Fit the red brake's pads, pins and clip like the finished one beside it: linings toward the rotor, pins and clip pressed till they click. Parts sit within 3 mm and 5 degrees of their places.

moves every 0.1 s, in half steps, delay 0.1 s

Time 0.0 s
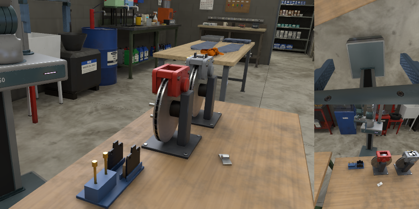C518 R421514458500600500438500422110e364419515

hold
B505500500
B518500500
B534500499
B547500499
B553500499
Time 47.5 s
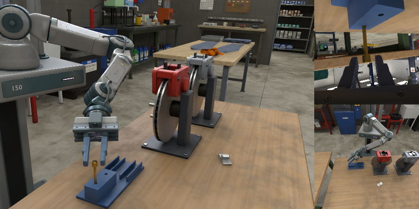C518 R467582395513540409599498514028e462535533

hold
hold
hold
hold
R498484501
R498462501
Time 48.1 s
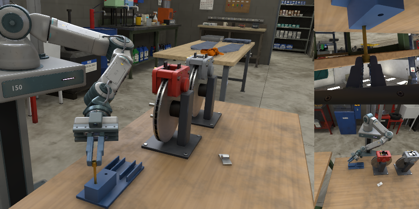C518 R467582395513540409599498514011e462535533

R498430505
R498408517501502497500
R495416558508512489500
R492438596516522480500
R491460611523532471500
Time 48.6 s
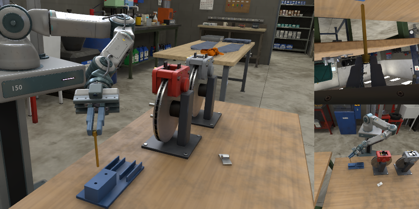C518 R466563403511543410599493508011e463515538

R489474607529540466500
R490482604534546458500
R491482615536550454500
R490482625539554451500
R492480633542558449500e393344461
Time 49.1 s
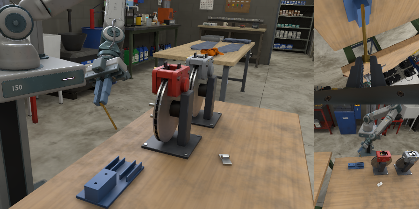C518 R463556433498565424586462465011e449466543

R494480636545560445500
R498480641545560445500
R501480641545560445500
R510478641545560445500
R520476638545560445500
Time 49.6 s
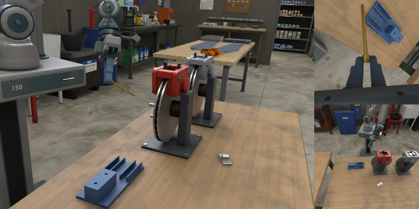C518 R463550469505589455530456416011e420434536

R532476636545560445500
R545476622541558447500
R560480590536550454500
R563486559531538465500
R554492527520526475500
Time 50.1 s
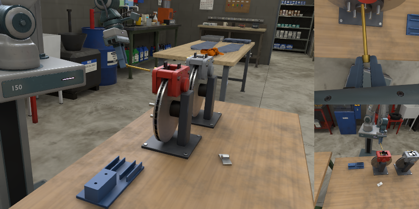C518 R474545498532593480471489405011e402424532

R535496510512516484500
R517498502
hold
hold
R508500498499500498500
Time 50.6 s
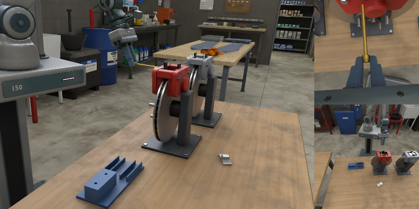C518 R480544500539591483461499408011e403424529

R518500495498500497500
R524498489
R527498487
R533500486
R541500484
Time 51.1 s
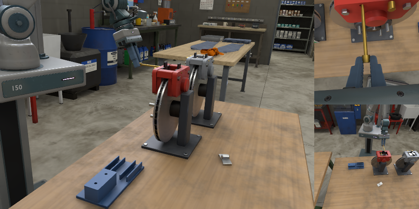C518 R485544498540590482461499408011e406425529

R547500481
R548498480
R548498480501498497500
R550498479
R556498478
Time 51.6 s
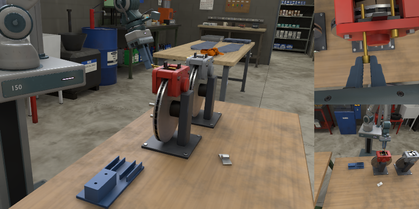C518 R496544494539590483462499407011e415428526

R555500479
R543498483e527516503
R533498486e521512504
R518498492e510506501
R511498496e501500497
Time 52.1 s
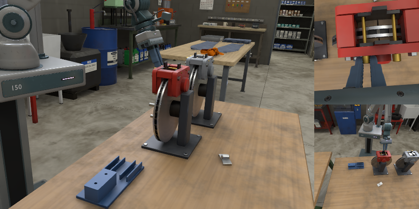C518 R504544491539591484462500407011e421431526

R506498499e495496498
R500498500498500497500e493496499
R500498500
hold
R500498500
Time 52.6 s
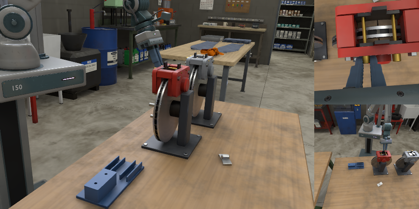C518 R504544491540590483462499408011e421431526

hold
R500498500499500498511
hold
hold
R500502500500500500500
R498502501
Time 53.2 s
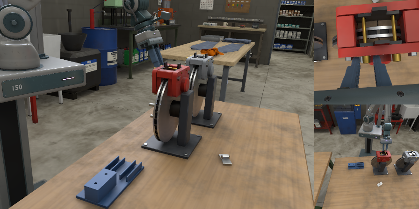C518 R504544491540590483462499408022e420431526

R487500505
R474498510
R453486519
R438470525
R445436524
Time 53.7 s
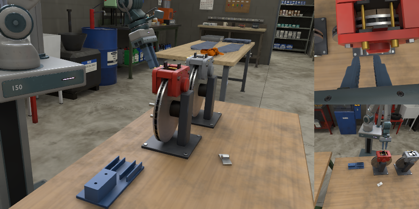C518 R497542494541590483462499408022e416428527

R459410516
R474402510
R481412506
R490436503
R496460500
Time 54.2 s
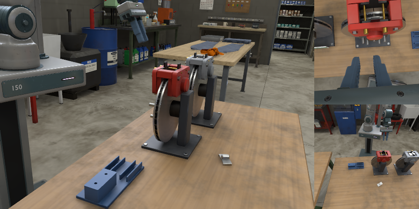C518 R488520497541590483462500407022e393420526

R498480501
hold
hold
hold
B504500502
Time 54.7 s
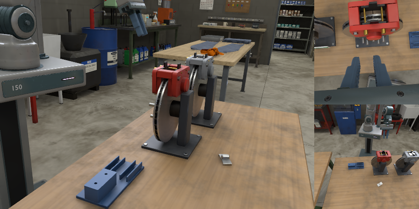C518 R487516498540590483462499408022e389419524

B514500508
B529500517
B544501526
B554502532
B559502534
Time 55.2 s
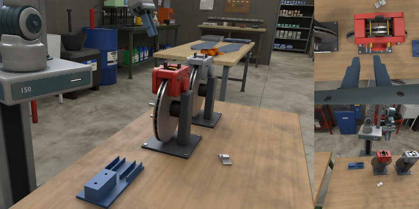C518 R499516496541590485467499406022e398419518

R501500502 B559502532
B554501529
B544501524
B531501517
R496498500 B515500509
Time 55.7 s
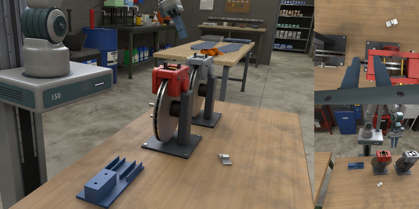C518 R524517495543590490477499403022e421419506

hold
hold
hold
hold
hold
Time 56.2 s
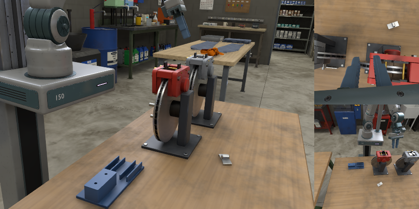C518 R525516495543590490478499402022e424419505

R500500500
hold
hold
hold
R509508488500500500528
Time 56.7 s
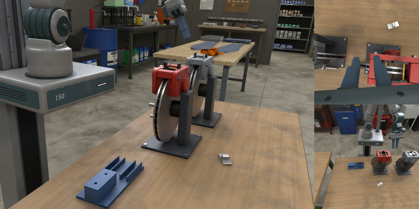C518 R525516495543590490478499402022e424419505

R520518475
R538534458500498504500e561518528
R549548445500496509500e587528532
R554562438502496512500e606536517
R552566437503494517500
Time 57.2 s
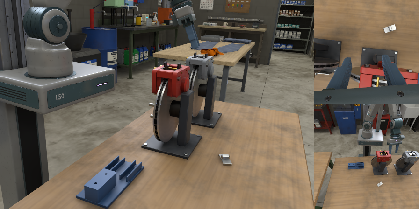C518 R534525486539592491480498402050e436422510

R550570433502492520500
R553580431503490521500
R555592430502490524500
R555598430503490526500
R551602435503490526500e615602463
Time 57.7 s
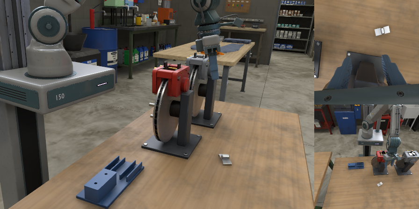C518 R548547468520598495488497401050e468438506

R547606440502490524500e604610460
R541612447502490524500e593618457
R534618454502490524500e582624454
R525620463504490523500e569628455
R517616472503492521500
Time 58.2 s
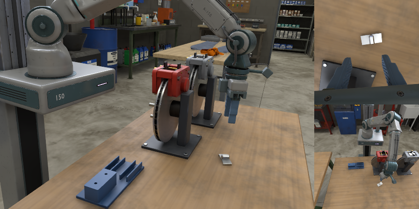C518 R559576454496600499498498400050e495468495

R509604483502492520500
R502576492501494513500
R501544497499496507500
R500518500
R500504500500500500500
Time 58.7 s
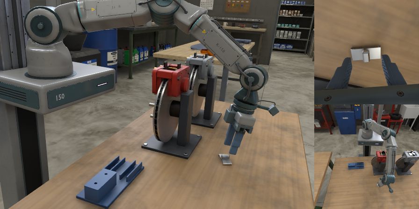C518 R560597451483599499504500400050e504493487

hold
hold
hold
R496514500500500500480
R491528500
R491536500500502500500
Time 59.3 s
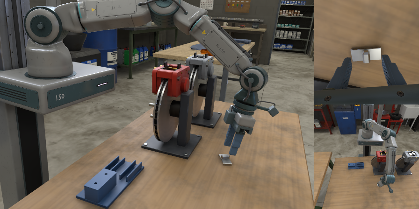C518 R560598451483599499503500400041e504494487

R493532499
R496520500
R497510499
hold
hold
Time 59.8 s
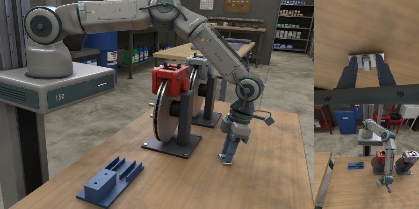C518 R559605451483599500503500400030e505497486

R500500500500500500470
hold
hold
hold
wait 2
R498484501
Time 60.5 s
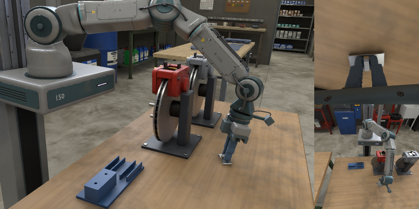C518 R559605451483599499503500400013e505497486

R497462502
R486426508500502500500e489440522
R475400516501506502500
R465382524500510500500
R459378525498514501500
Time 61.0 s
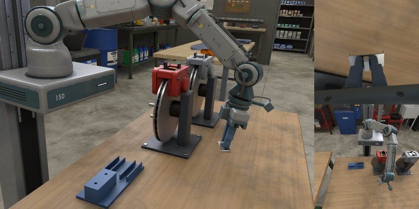C518 R556591453483599500501500400013e502485490

R456374527499518503500e452398536
R455374530501518502500e445406537
R453376531501518502500
R451378532501518502500
R448380534500518500500
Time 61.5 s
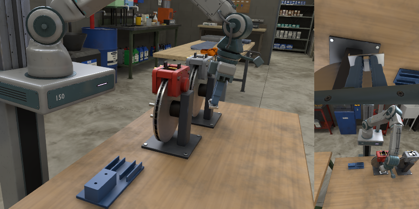C518 R544558460483599502486500401013e488458499

R443384537500518500500
R430392543501518502500e413422528
R420410549499518503500
R412450556499516503500
R412488556501514502500
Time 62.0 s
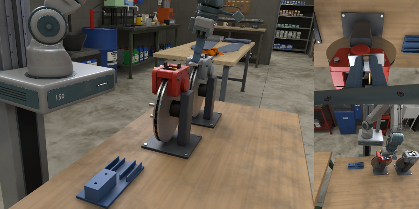C518 R528530471485599505470500405013e466436506

R434512541501510502500
R461518524498508501500
R484514511
hold
hold
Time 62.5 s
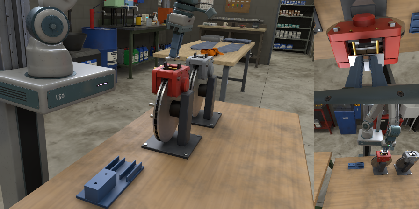C518 R513531480484599506461499408013e452428508

hold
hold
R500512500
R502524499
R502530499e519514510
R502532499e522516511
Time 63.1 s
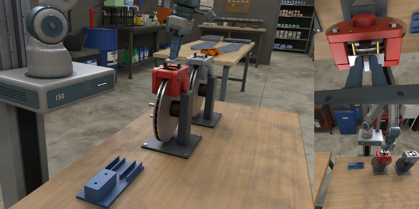C518 R513533480484599506461499408013e454429508

R500530500
R500528500
R499524498
R500524500
R500532500
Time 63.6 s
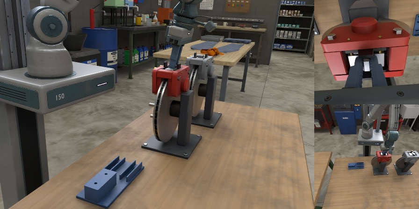C518 R513540480485599506461500408013e458432510

R500536500
R500530500500500500500
R500520500
R500512500
R500504500
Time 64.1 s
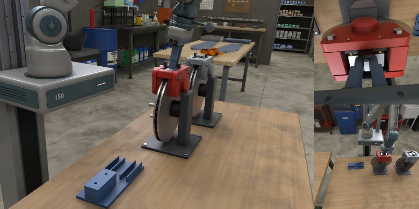C518 R513540480485599507461500408013e458432509

R500502500
hold
hold
R500502500501500502517
hold
hold
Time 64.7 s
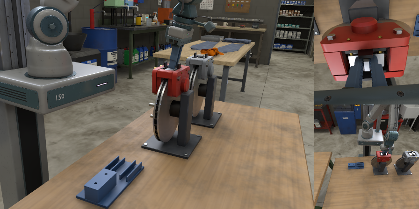C518 R513540480485599507461500408017e458432509

hold
R501496497
R501486497
R496462500500500500540
R487438505500500500540e456474495
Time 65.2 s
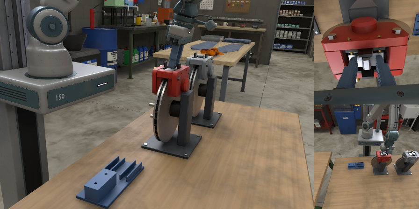C518 R513538480484598507461500408030e457432509

R478424510500500500540e442468491
R471422514500500500540e433466482
R472434511500500500532
R479456507
R489478504
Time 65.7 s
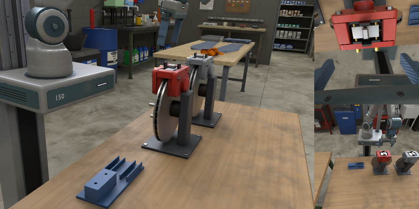C518 R507520483485599507461500408110e443424505

R497492502
hold
hold
R500500500
hold
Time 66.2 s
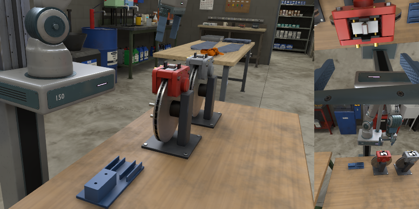C518 R506518483484599507461500408110e440422504

hold
hold
hold
hold
hold
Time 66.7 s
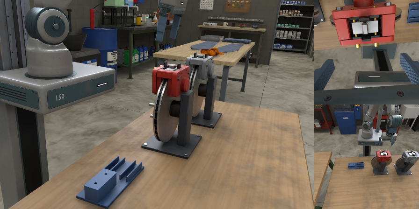C518 R506518483484599507461500408110e440422504

done
